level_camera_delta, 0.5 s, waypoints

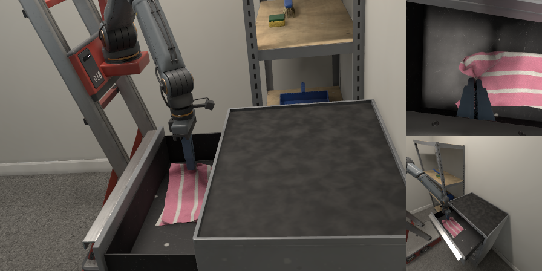R -135 710 1292, 0 100 0, -16 0 -99, 3. Camera 1570, -6 43 90, 99 14 0

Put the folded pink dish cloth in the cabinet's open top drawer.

R501503509501500500497
